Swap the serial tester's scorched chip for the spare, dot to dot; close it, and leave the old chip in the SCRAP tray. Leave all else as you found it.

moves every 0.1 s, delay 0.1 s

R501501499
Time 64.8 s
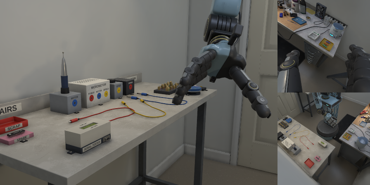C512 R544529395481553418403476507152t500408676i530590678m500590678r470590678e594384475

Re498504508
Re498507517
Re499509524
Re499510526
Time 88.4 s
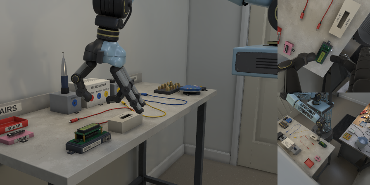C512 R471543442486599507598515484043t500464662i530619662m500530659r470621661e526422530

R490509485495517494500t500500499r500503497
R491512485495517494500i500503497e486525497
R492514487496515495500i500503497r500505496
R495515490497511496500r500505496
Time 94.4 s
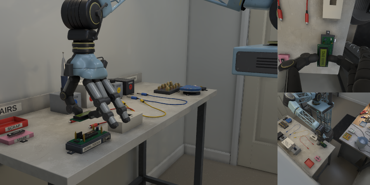C512 R461551437500600500586500449026t500473658i530614666m500522660r470618663e518435527

R461497536
R459502537
R459507537
R461514536
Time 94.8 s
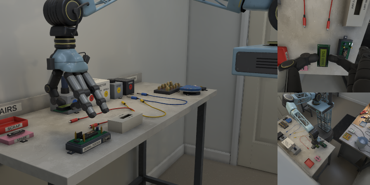C512 R447549450500600500586500448026t500473658i530614666m500522660r470618663e519439532

R465522533
R470531528
R479535518
R490535508
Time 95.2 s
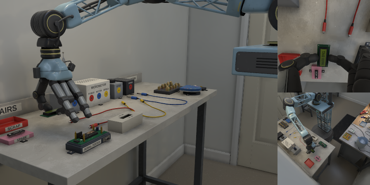C512 R431559465501600500586499448026t500473658i530614666m500522660r470617663e516448533

R499528501
R501518499e497517501
R501510500
R501504500
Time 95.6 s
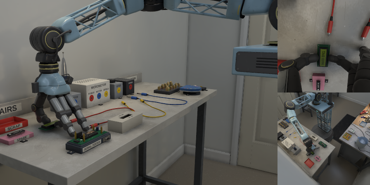C512 R429570466500600500586500448026t500473658i530614666m500522660r470617663e514456533

hold
hold
Rt500502499m500497499r500501500
Rt500499500i500500501m500499500r500501500
Rm500501500
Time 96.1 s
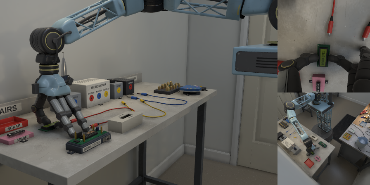C512 R429570467500600500585500448026t500473658i530615665m500522660r470617663e514457533

hold
Rt500498500i500500499m500502500r500499501
Rt500498500m500502500
Rt500494500m500506500
Rt500490501i500503498m500509500r500503497
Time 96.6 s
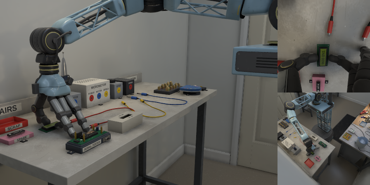C512 R429570466500600500586500448029t500471658i530615664m500524661r470618663e514457533

Rt500487502i500504497m500511502r500505496
Rt500491503i500507495
Rt500497502i500507495
Rt500501500r500505496
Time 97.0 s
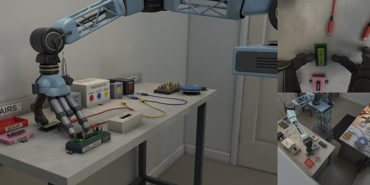C512 R429570466500600500586500448049t500461660i530618662m500533662r470619662e514457533

R501498499t500503500r500504496
R501494499
R501486499i500502498
R502477500i500502498
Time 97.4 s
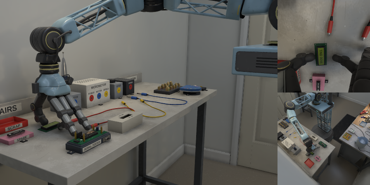C512 R429569466500600500586500448051t500461661i530623659m500536662r470624658e514456533

R507470495
R517468485
R527471476
R535479470i500503497
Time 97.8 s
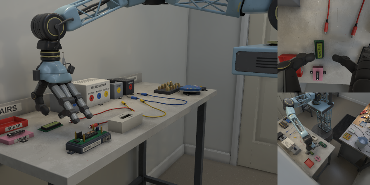C512 R432558464500600500585501448050t500462660i530623659m500536662r470625657e516448534

R539486466500499500500
R540492464
R541497464e500493494
R541502465
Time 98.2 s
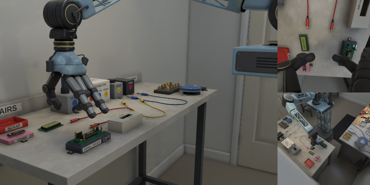C512 R445551453499600501586501449050t500462660i530622659m500536662r470625657e519438532

R538506468
R533509471
R525512478
R515513487
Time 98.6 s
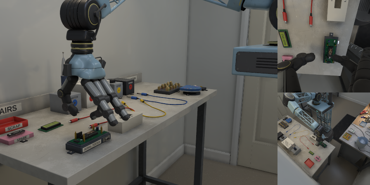C512 R462553438499600501586501449050t500462660i530622659m500536662r470625657e518435527

R507510494
hold
hold
hold
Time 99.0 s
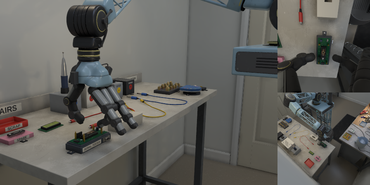C512 R466557434499600501586501449050t500462660i530622659m500536662r470625657e516436525

hold
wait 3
R500505499t500503497i500502498m500497497
R500510499499500500500t500507497m500493497
R500512499t500510498m500490498
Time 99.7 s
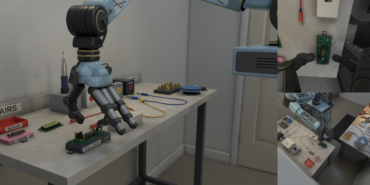C512 R466557434499600500586501449049t500463660i530622659m500535662r470625657e516437525

R500511500t500509499i500503497m500489500
R500509500500501500500t500507500m500495500
R500509500t500505500m500495500
R501508499m500496500
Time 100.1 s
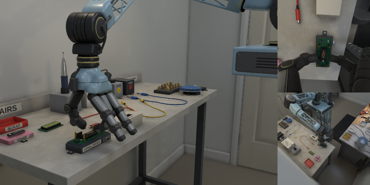C512 R465561434500600500586500448029t500472658i530621660m500524660r470625657e515439525

R501507499
Rt500503500
Rt500501499i500503497m500496499r500499501
Rt500500499i500504496m500499500r500501500
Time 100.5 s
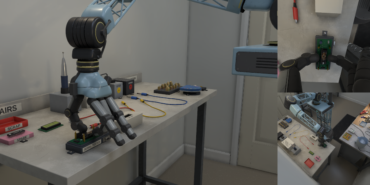C512 R465564434500600500586500448022t500475658i530621660m500521660r470625657e515441524

Rt500500499i500504496m500499499
Rt500501500m500499500
Rt500505501m500496501r500499501
Rm500496501
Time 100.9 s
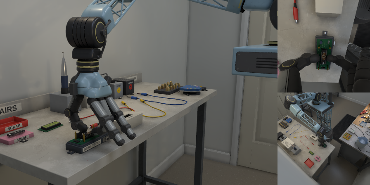C512 R465564434500600500586500448020t500476657i530620661m500519659r470625657e515441525

Rt500505500m500495500
Rt500504500m500495500
Rt500504500m500499500
Rt500504500
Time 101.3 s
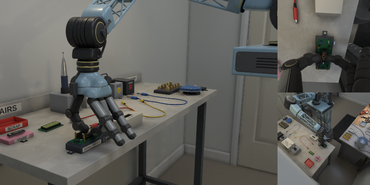C512 R465564434500600500586500448010t500481658i530620661m500515661r470624657e515441525

Rt500504499
Rt500502498i500504497m500492496
Rt500509494i500501499m500481489r500497503
Rt500515489i500497503m500472481r500493506
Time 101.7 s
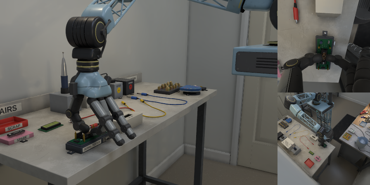C512 R465564434500600500586500448008t500484658i530621661m500515661r470624657e515441525

Rt500517488i500492506m500470479r500491508
Rt500518488i500492506r500492506
Ri500492506m500469479r500491506
Ri500492505r500494504
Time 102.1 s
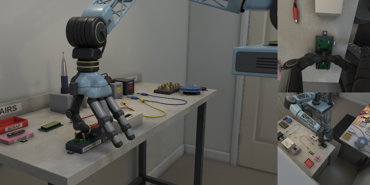C512 R465564434500600500586500448008t500483658i530615665m500515661r470615665e515441525

Ri500492505r500498501
Ri500492505
Ri500492505
R501499500
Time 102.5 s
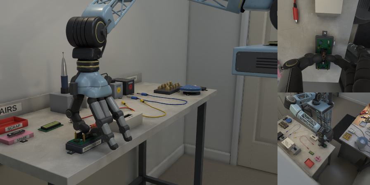C512 R465564434500600500586500448008t500483659i530606671m500515661r470603673e515441525

R501496500
R501493500
R501490500
R501489499e502501506
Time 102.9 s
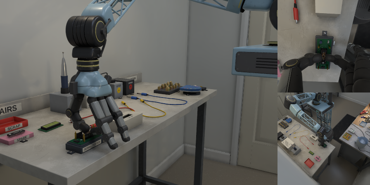C512 R465562434500600500586500448008t500483659i530600675m500514662r470603674e515440525

R500486499500499500500
R495477502501496502500
R490469505502493504500
R484471508503489507500
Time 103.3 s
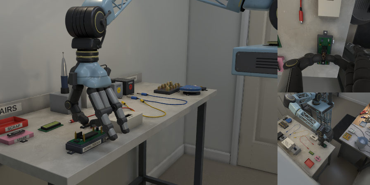C512 R465557434499600500586500449008t500483659i530600675m500514662r470603674e517437526

R478478511505485508500
R475484512506483509500
R475488511506483509500
R476491512507483509500
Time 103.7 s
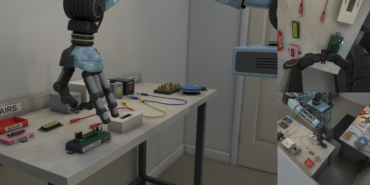C512 R456545439488599505594513468008t500483659i530600675m500514662r470603674e520429526

R475493512508483509500
R475494512509483508500
R474496512509483507500e498503499
R474496513510483506500
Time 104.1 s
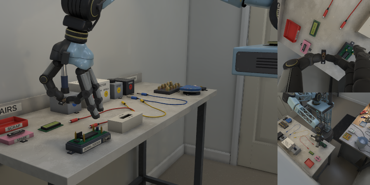C512 R445542444475596510596526494008t500483659i530600675m500514662r470602674e521426524

R474498513510484505500
R474498512511484504500
R473499512512484503500
R473500512512484502500
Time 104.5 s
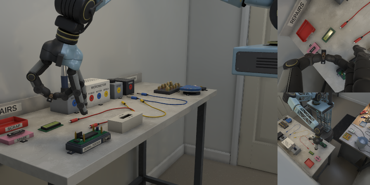C512 R433541450465592517593531521008t500483659i530600675m500514662r470602674e520426523

R472501513512484501500
R473502513512484500500
R473503513513484499500
R473504512513485497500
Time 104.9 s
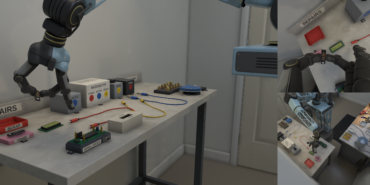C512 R421541456460589523584526547008t500483659i530600675m500514662r470602674e517428518

R473505512513485497500
R473506512513486496500
R473508513513486495500
R473510512513486494500
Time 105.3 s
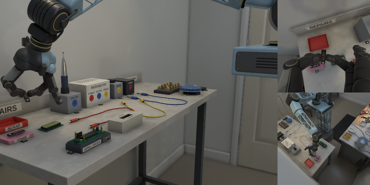C512 R410543461459586531573510568008t500483659i530600675m500514662r470602674e514433513

R473513512513486494500
R476516511512488494500
R479520510511490495500
R486520506507493497500
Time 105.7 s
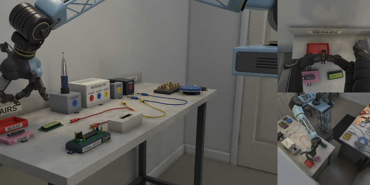C512 R400547466460584537560493580008t500483659i530600675m500514662r470602674e509441506

R493517503504496499500
R499509501
hold
hold
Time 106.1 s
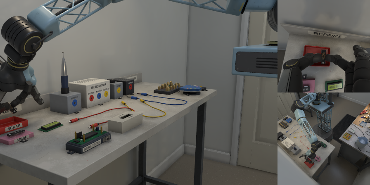C512 R394554469461582541552483584008t500483659i530600675m500514662r470602674e506447502

hold
hold
R502505499t500515489i500499500m500474481r500505497
R502510499t500513491m500478485
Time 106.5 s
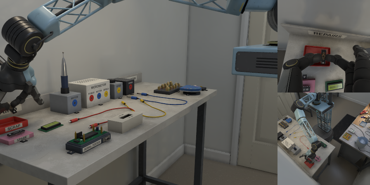C512 R394554469461582541552483584008t500483659i530600675m500514662r470602674e506447502

R502517499t500511492i500498500m500481487e496518501
R502520499t500509494i500497501m500483489
R502519499i500496501m500484490
R502513499t500508495i500497501m500486491
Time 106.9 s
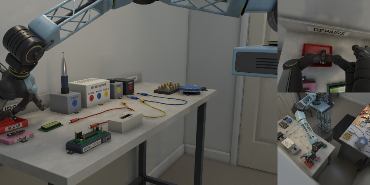C512 R395561468461582541552483584008t500483659i530597675m500514661r470607671e505451503

R502510499
R501509500t500507495m500487492
Rm500488492
Rm500488493
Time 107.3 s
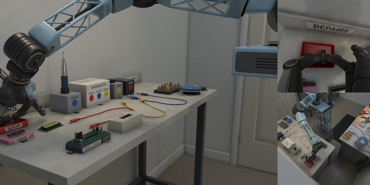C512 R395565468461582541552483584008t500482659i530594676m500514661r470607671e505454502

Rt500507496
hold
Rt500505497m500491495
Rt500502499m500497498
Rt500499500m500501500
hold
Rt500498500m500501500
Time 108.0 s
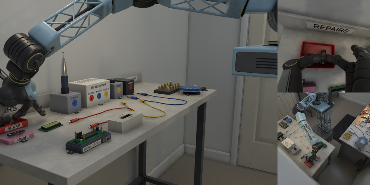C512 R395565468461582541552483584008t500482659i530594676m500514661r470607671e505454502

Rt500497500i500507497m500503500r500504497
Rt500495499i500518490m500506499r500511492
Rt500495499i500520489m500506499
Rt500497499i500519487r500508494
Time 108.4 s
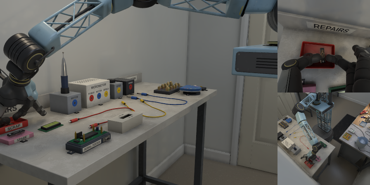C512 R395565468461582541552483584014t500479658i530601673m500517661r470609670e505454502

Rt500499500i500513491r500505495
Ri500509493r500506495
R501494500i500505496r500508493
R501486500i500502498
